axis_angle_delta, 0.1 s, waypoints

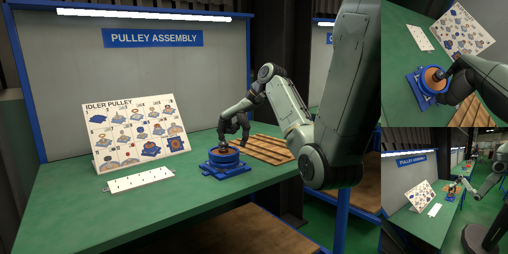R 545 101 98, 2 2 -100, 60 80 3, 32, tips 20 21 149, 18 94 150, 8 52 89, -13 49 80. Base. Camera -225 326 352, 97 -9 -23, -11 -99 -7

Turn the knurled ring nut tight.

position: -1.7 -0.6 -0.1; rotation: -0.81 0.53 0.25 0.4; gripper: 2.6; thumb: 0.0 0.0 0.0; index: 0.3 -1.3 -0.1; middle: 0.0 0.0 0.0; ring: 0.0 0.0 0.0
base: 0.0 0.0 0.0
